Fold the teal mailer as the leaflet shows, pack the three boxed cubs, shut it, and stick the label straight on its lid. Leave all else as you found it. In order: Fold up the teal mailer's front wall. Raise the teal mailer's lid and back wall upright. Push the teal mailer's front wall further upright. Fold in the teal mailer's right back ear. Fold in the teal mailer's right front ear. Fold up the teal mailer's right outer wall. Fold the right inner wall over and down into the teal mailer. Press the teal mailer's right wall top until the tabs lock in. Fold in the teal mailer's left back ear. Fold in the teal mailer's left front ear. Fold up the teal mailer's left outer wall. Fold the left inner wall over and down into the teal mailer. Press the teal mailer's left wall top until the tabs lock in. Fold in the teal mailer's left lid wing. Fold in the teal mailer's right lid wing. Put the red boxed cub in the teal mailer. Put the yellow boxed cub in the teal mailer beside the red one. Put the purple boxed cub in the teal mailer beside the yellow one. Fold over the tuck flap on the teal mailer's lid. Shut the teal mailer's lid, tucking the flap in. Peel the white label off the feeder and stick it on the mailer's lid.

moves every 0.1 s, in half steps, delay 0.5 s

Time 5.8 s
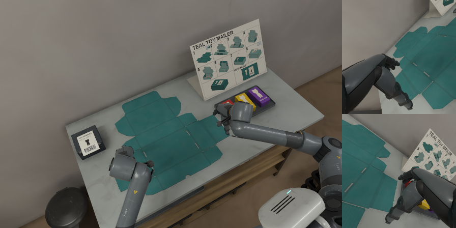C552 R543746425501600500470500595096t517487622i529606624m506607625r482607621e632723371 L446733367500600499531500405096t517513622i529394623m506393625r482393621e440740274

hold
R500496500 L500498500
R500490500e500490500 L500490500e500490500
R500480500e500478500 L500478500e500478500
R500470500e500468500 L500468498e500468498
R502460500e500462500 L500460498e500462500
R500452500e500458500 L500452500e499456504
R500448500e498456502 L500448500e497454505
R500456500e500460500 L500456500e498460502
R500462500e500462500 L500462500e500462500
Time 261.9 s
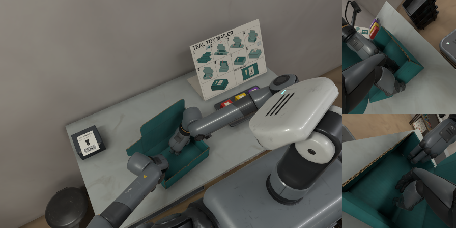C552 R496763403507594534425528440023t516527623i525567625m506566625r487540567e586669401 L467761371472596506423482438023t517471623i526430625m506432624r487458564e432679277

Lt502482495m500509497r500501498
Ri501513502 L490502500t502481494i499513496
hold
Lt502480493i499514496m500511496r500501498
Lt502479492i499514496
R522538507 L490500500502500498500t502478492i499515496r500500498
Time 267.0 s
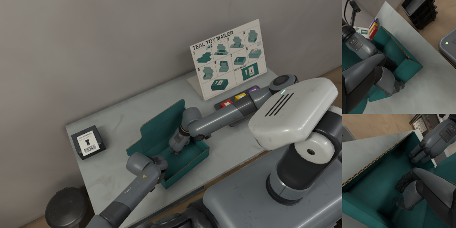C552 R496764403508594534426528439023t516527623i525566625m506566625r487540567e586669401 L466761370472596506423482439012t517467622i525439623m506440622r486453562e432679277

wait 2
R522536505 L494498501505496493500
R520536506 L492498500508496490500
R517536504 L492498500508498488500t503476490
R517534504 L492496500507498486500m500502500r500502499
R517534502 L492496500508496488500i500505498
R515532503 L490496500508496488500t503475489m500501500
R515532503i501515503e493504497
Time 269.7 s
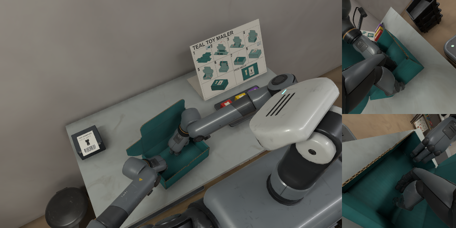C552 R495764403509593536426530440022t516527623i525565624m506566625r487540567e584668401 L466761370476597510422487438016t517470623i525437623m506438622r486451564e432678275

Ri502521502 L499502504m500502500
hold
Ri502522502 Lt500499501i500497501m500499502r501508502
Lt500497501m500496502
Li500497501
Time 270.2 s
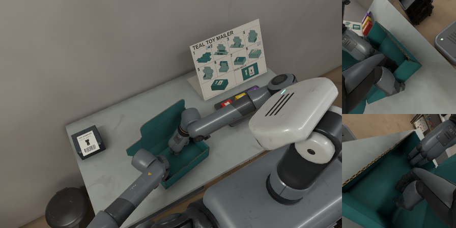C552 R495764403509593535426530440022t516527623i525565624m506566625r487540567e584668401 L466762370464593499426471440019t517471623i525435624m506436622r486451565e433681281

Ri502522503 Lt500499500m500499500
Lt501490497i500505499m500506498r500501499
Lt502480492i499511497m500511496r500500497
Lt503474489i499514496m500513495
L498502502i499511497r500500497
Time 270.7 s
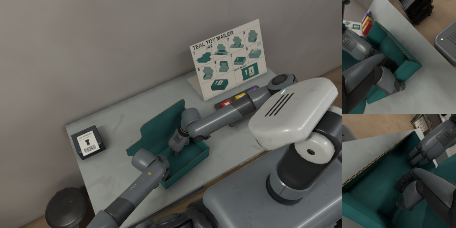C552 R495764403509593535426530440023t516527623i525566624m506566625r487540567e584668401 L466762370464593499425471440020t517469624i525432625m506434624r487459567e433681281

R513532501i502523502 Lt503475490r500500497
Lt504475490i499507498m500507497r500500497
Lt504476490i500506498m500506498r500500497
Ri502524502 Lr500500497
Lr500500497
Lr500500497
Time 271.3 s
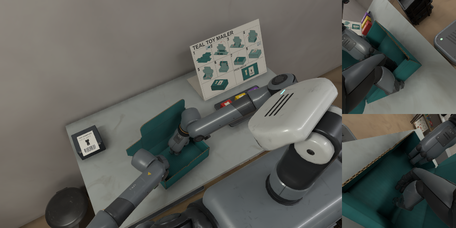C552 R495764403509593535426530440022t516527623i525565625m506566625r487540567e584668401 L466763370464593499425470440006t516464622i525442623m506443621r487458565e433681281

Ri502525502 L501498504502498498500r500500497
L501498504503498497500r500500497
L501498504505500495500m500507497r500500497
L499496504505500495500r500500498
Ri502526502 L498496502505498495500
L498494502505498495500
L498494502t504476490
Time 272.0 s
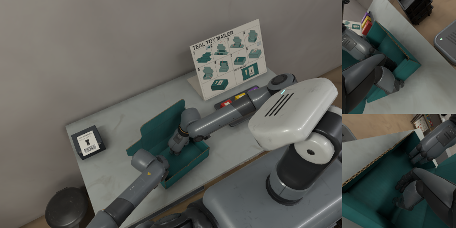C552 R495764403509593535426530440022t516527623i525565625m506566625r487540567e584668401 L466763370464593499426471440005t517464622i525442623m506443622r486455562e433681281

L498494502503498495500
Ri502527501 Lr500501499
L498496502503498497500
hold
Lm500507496
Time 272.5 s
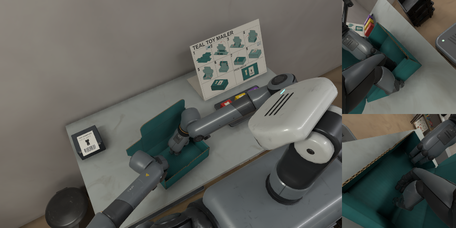C552 R495764403509593535426530440022t516527623i525565625m506566625r487540567e584668401 L466762370467594501424474440005t517464622i525442623m506444622r486454562e433680279

R513530501
Lt504477490
L497496503504498491500
Ri502526502 L497496503505498485500
L497496503503496487500
Ri502525503 Lt504475490
Ri502524503 Lm500505497
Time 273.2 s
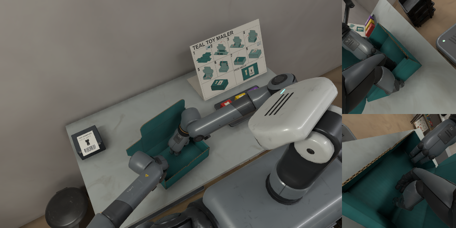C552 R495764403509593535426530440023t516527623i525566624m506566625r487540567e584668401 L466762370468595502424475439005t517464622i525442623m506444622r486453562e433680279

L495498503
hold
Li500503499
Ri502525501 L495500503
L495512503
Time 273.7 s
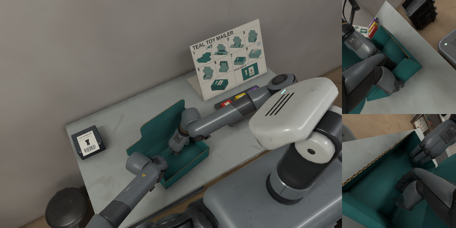C552 R495764403509593535426530440023t516527623i525566625m506566625r487540567e584668401 L466762370473596503423481439005t516465623i524444622m506445621r486453563e432679278

L495524503
L494526501t505475489m500504498
R513532501 L494524501499498494500t504474489i500504498
hold
Li500503499
L494522501t503480493i500502499m500503499
L494520501t501493498i500501500m500501500r500501500
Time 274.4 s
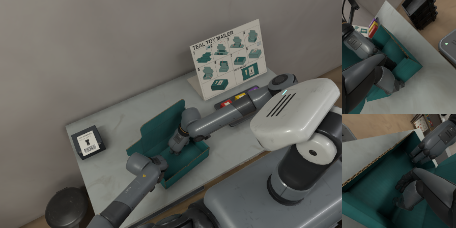C552 R496763403509593536426530440023t516527623i525567625m506566625r487540567e584668401 L466762370473596504423481439005t516466623i524444622m506446621r486453562e433680278

Ri502523502 L494516501497498495500t500501500i500499500m500499500r500500501
L494512499497498497500t500501500i500498500m500498500
L494506499t500501500i500497500m500497500
Lt500501499i500497500m500497500
R513532501 Lt500503499i500497500m500496500r500500499
L494506499i500499500m500498500
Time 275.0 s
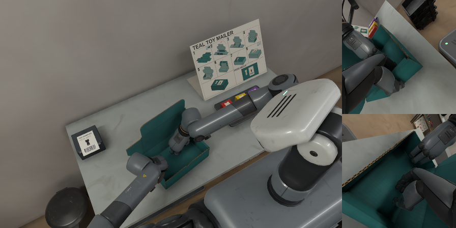C552 R496763403509593536426530440023t516527623i525567625m506566625r487540567e584668401 L466763370473596504423481439006t516468623i524445621m506446621r486453561e433680278

Ri502523502 Lt500502500i500501500
Lr500501499
L494502499
L494484499496500499500t500499500
L494462499495498495500
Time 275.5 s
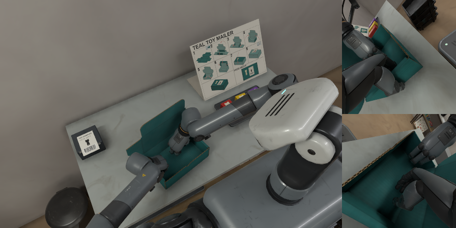C552 R496763403509593535426530440023t516527623i525566625m506566625r487540567e584668401 L466763370474596503423481438013t516471622i525441621m506442620r486453562e433680278

R513532501i502523502 L494448499494498491500r500501499
L494442501493498487500
L495442497493498485500i500502500
L497450486494498483500
L498468474494498483500
L500484465496498484500t500502501i500499500m500499501r500501501
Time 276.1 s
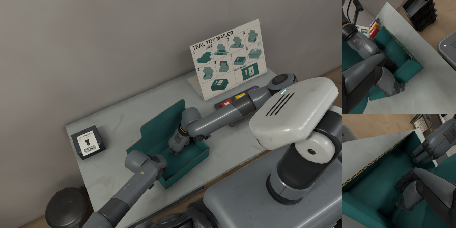C552 R496763403509593535426530440023t516527623i525566625m506566625r487540567e584668401 L466758370475597501424481438013t516472623i525442621m506441621r486453562e431677278

L501496477498500490500i500495502m500496503r500503503
L499502494t501501501i501493502m500495503r500504504
Li501494502m500495502r500504504
Ri502524502 Li500496501
L499506504m500498501r500502501
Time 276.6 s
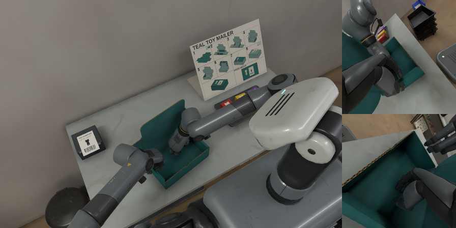C552 R495764403509593535426530440023t516527623i525566625m506566625r487540567e584668401 L466744365490599496423489438013t516471623i524443622m506441621r486453561e426667272

L499516506i500498501
L502526508m500499501
L501528506i500499500
Ri502525502 L498528502
L494532499m500495503
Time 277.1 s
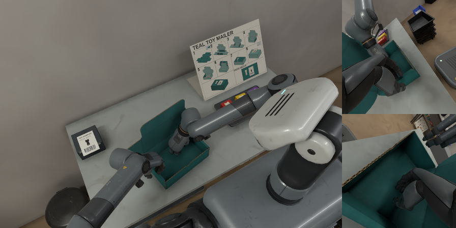C552 R495764403509593535426530440023t516527623i525566625m506566625r487540567e584668401 L466743363492600496422491438021t517473624i525435624m506435624r487459566e426666271

L491536498m500492505
L489534496m500490506
Ri502523501 Lm500487508
Lm500485509
Lm500483510
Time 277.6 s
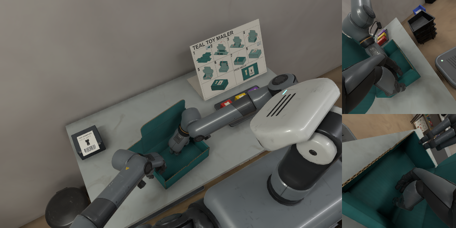C552 R496763403509593536426530440023t516527623i525566625m506566625r487540567e584668401 L468747364493600497422493438019t517473624i525434625m506440620r487459566e427669273

R510532500 Lm500482510
Ri502522502 Lm500480511
Lm500479511
Lm500477511
L487526495t500503500i500497500m500474510
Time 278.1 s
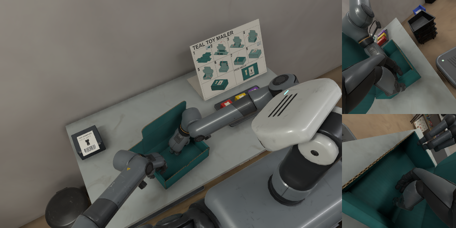C552 R496763403509593536426530440023t516527623i525567625m506566625r487540567e584668401 L468748364493600498422493438019t517473624i525434625m506442618r487459566e427669273

L487506495t500508500i501492500m500465509
Ri502522502 L484482493494496499500t500513500i501487500m500459506
R513532501i502522502 L485470495496488491500t500517500i502484500m500453500
L480462494498478482500t500518500i502482500m500486496
L475468487500464471500t500517500i502484500m500502498e495458458
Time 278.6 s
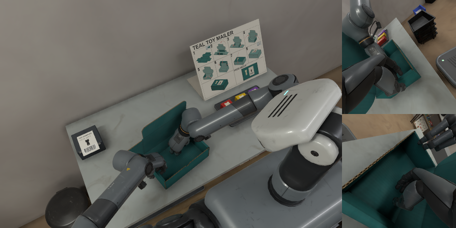C552 R496763403509593536426530440023t516527623i525567624m506566625r487540567e584668401 L468747364493600498422493438019t517473624i525434625m506441620r487459566e427669273

L466478485500454463500m500510500
Ri502523502 L464484484499450459500m500507500
L464486484499450459500
L464486484499450461500
L465486481499450461500
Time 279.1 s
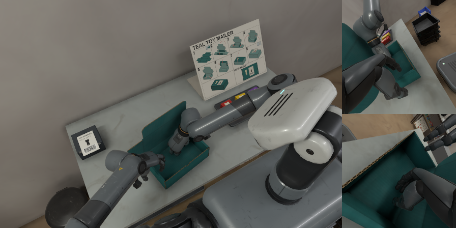C552 R495764403509593535426530440023t516527623i525566624m506566625r487540567e584668401 L464740361502600496430499429073t517493624i527412625m506396625r487459566e425661265

L467486481501450461500
R513530501 L467486479501450461500
L465488481499452461500
L463488492500456463500
L457488520500466471500
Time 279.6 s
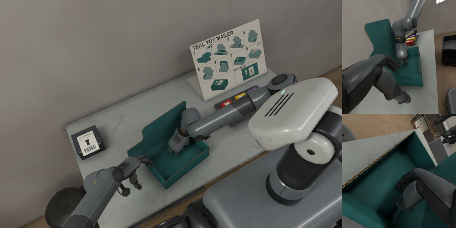C552 R495764403509593535426530440023t516527623i525566624m506566625r487540567e584668401 L457734356535593505469517407081t517502624i528405625m506404625r487459566e427654254

L445492549500478482500
Ri502522503 L436494580500490490500
L430496600
L426494609
R515532503i502523502 L433496605
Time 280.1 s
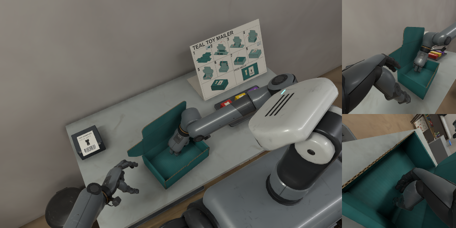C552 R495764403509593536426530440023t516527623i525566624m506566625r487540567e584668401 L448729352560574530524519405081t517502624i528405625m506405625r487459566e432652242

R513532503 L462500588
L495502571
L523504556
Ri502524501 L538506549
L545508545
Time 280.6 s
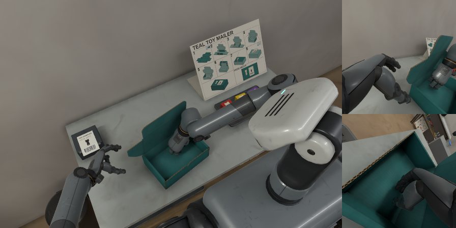C552 R495763403509593535426530440022t516527623i525565625m506566625r487540567e584668401 L432726372563570535532518407081t517502624i528405625m506405625r487459566e428662256

Ri502524501 L541508544e495492532
Ri502524502 L525506529e495492524
hold
L498504502
R513530501
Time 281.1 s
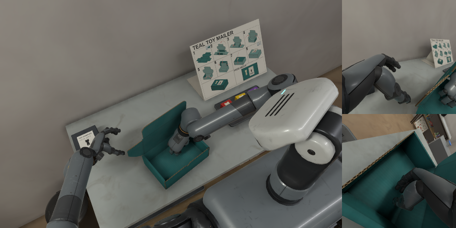C552 R495763403509593535426530440022t516527623i525565625m506566625r487540567e584668401 L432726390562570534532517407081t517502624i528405625m506405625r487459566e427667271

L498504500t500498500i500503500m500503500
L504506489t500496500i500505500m500505500
L509508475i500505500m500505500
L513508468t500497500i500505500m500505500
L513508468t500497500i500505500m500505500
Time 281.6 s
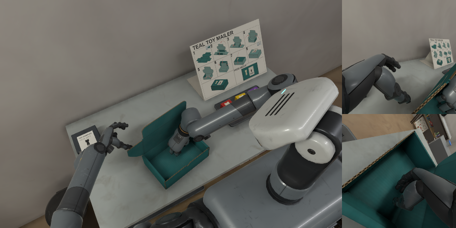C552 R495764403509593535426530440023t516527623i525566624m506566625r487540567e584668401 L438727396562570535532518407081t517502624i528405625m506405625r487459566e426666275

L517510474t500497500i500505500m500505500
L521510475t500497500i500505500m500505500
Ri502523503 L523512476t500497500i500505500m500505500
L526512480t500498500i500505500m500505500
L531514481t500498500i500505500m500505500
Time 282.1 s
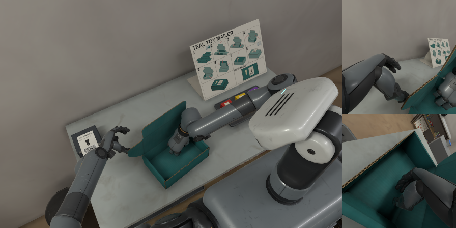C552 R495764403509593535426530440023t516527623i525566624m506566625r487540567e584668401 L440728391562571535532518407071t517498624i527411625m506410625r487459566e426665271

L531514485t500498500i500505500m500505500
L533512491t500497500i500505500m500505500
L534512496t501497500i500505500m500505500
L535510502t501497500i500505500m500505500
L532508507t501497500i500505500m500505500
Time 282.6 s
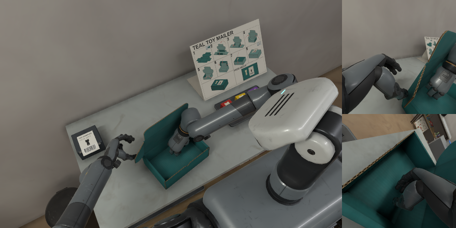C552 R495764403509593535426530440022t516527623i525565625m506566625r487540567e584668401 L446729382562571535532518407052t516487624i527419625m506418625r487459566e426661264

R515532503i502525502 L528504514t501497500i500505500m500505500
L525502519t501497500i500501500m500505500
Ri502525501 L526502523t501496500m500505500
L524500525t502495500m500501500
Ri502526501 L519500529t502495500i500501500
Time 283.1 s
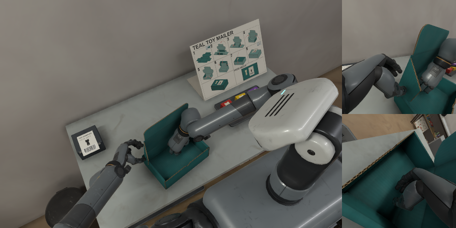C552 R495763403509593535426530440022t516527623i525565625m506566625r487540567e584668401 L455732380562571535532518407037t516479623i526427625m506426625r487459566e423653269

L513498530t502493499i500505499m500504498
L507496531t502493498m500505498r500500497
L505498534m500504499
R513530501 L502498536t502493499i500504500m500504500r500500497
L498498535t502493499m500503500r500500497
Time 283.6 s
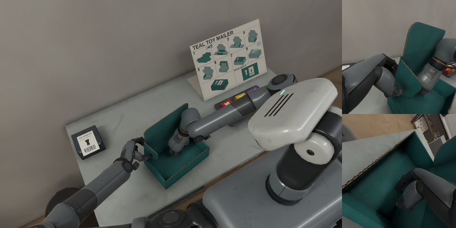C552 R495764403509593535426530440023t516527623i525566624m506566625r487540567e584668401 L460731383562570535533518407033t515478624i526427625m506431625r487459566e422648278

L495498524t502492499i500504500
Ri502524503 Lt502491498i500504499m500504499r500499498
Ri502523503 Lt502490498i500505499m500505499r500499498
Lt501491498i500505499m500505499r500499498
R513532501 Lt501492498i500506499r500499498
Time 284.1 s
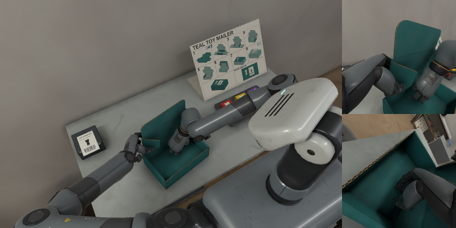C552 R496764403509593536426530440023t516527623i525566624m506566625r487540567e584668401 L463730390562570535532518407022t516472622i525432624m506436623r487459563e422646285

Lt500499500i500503500m500501501r500499498
Lt500499500r500499498
Lt500497499i500503499m500501500
Ri502524501 Lt500498499i500502499m500500499r500500498
L495504507498500498500t500496499i500504499m500502499
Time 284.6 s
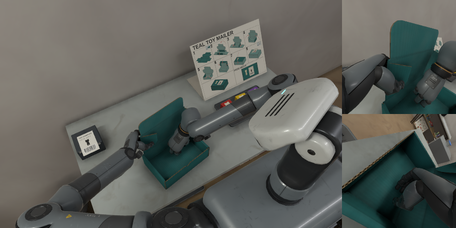C552 R496763403509593535426530440023t516527623i525566625m506566625r487540567e584668401 L462730392562570535532518407009t517464622i525436624m506442623r487458560e422646287

L487502517490500492500
Ri502524502 L477502528480500486500
L473506535478502482500t500494499
L471510535477502481500
L473514533477500481500t500491498m500502500
Ri502524502 L476516532478500482500t500490497i500505499
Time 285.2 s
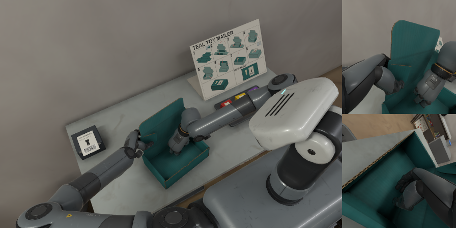C552 R495764403509593535426530440023t516527623i525566624m506566625r487540567e584668401 L462730394564570533533514407007t517465622i525439624m506444623r486457556e422646288

L486512522486500491500t500489496i500507498m500503499
L498506509498500498500t500487495i499508497m500504498
L510498492512500510500t500485494i499509497
L523494474525500521500
L529494467530500524500
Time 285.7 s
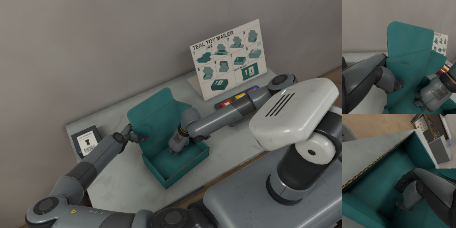C552 R495764403509593536426530440023t516527623i525566624m506566625r487540567e584668401 L456731401576563518532489406006t518464622i525438624m506445623r486457556e424652295

L529496467528500523500m500504498
L518500480518500514500t500485495i499510497m500506498
Ri502523503
hold
hold
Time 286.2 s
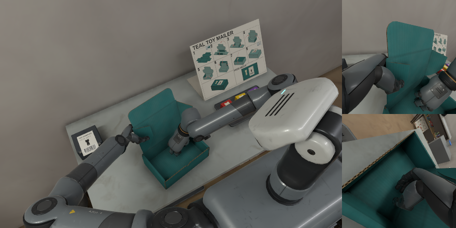C552 R495764403509593535426530440023t516527623i525566624m506566625r487540567e584668401 L458730398570567525533501406005t517463622i525438624m506446622r486457556e423649292

hold
L501504504500500500500
R520518498t501495501i503530500m500506500 L499506504t501481492i499511496m500508496
R533496491t501489501i503536498m500511500 L499510504t501480491
R543472480499500496500t500484500i504538495m500516499 Lt501479491i499513496m500509495
R544450476496500501500t500482500i504538491m500517500 L502510500
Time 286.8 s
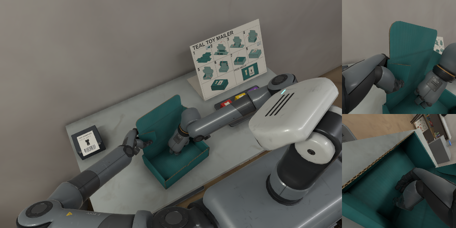C552 R495763403509593535426530440022t516527623i525565625m506566625r487540567e584668401 L461729394564570532532514406005t517463622i525439624m506445623r486457556e422646288

R543430480493502506500t500482500i501512497m500518500 L504510499
R547422479489502507500t500486500i499493502m500513500 Lt500479492
R551430489485510505500i498484505
R553448507483526506500t500492499
R553466519481540508500t500498500i499494502
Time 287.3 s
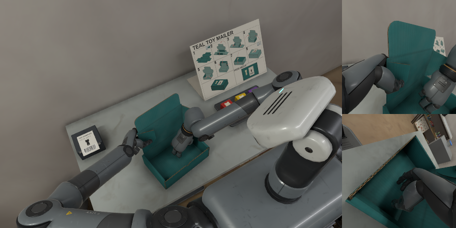C552 R501760401510593535426531440052t517518624i528596624m506576625r487540567e590666402 L461730395564570533533514407004t517463622i525439624m506446623r486457556e422646288

R554480531479552509500
R555488537477558507500i500499500e570478474
R553488537477558507500e564474473 L502510498
R553488537477558509500
R553490537477556509500
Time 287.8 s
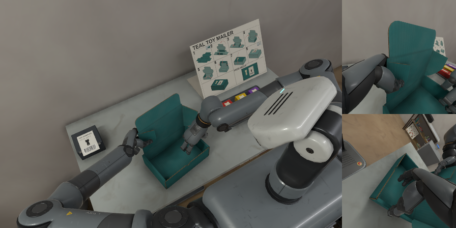C552 R515741397507597523417518448081t517498624i528597624m506594625r487540567e614654401 L461730395564570533533514407004t517463622i525439624m506446623r486457556e422646288

R548488542474552510500
R539488547471546515500
R524488550469536517500
R509490549469524517500e503500497
R498488548469516519500e503530495
